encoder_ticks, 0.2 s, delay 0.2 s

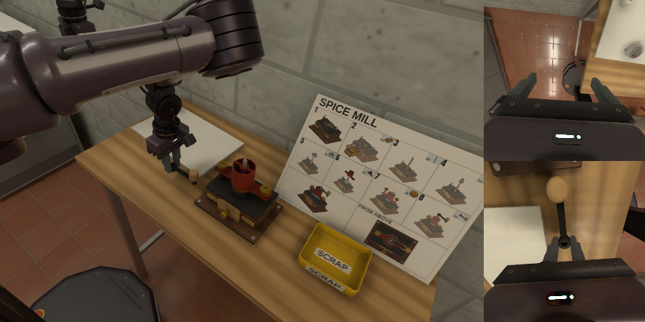R joints 99 30 -126 109 -58 -3 76, 409 -125 45, 0 0 -100, -100 0 0, 23. L joints 124 53 -125 110 -77 16 142, 457 272 213, 0 0 -100, 0 -100 0, 110. Torso joints 814. Base. Camera 41 -599 625, 61 39 -69, 59 -80 7
3170,2384,618,3286,1392,2019,2915,23,3460,2654,623,3300,1175,2230,3669,110,814,0,0,2048

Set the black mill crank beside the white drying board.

3098,2386,637,3241,1395,1980,2876,42,3458,2654,622,3300,1177,2228,3669,110,815,0,0,2048
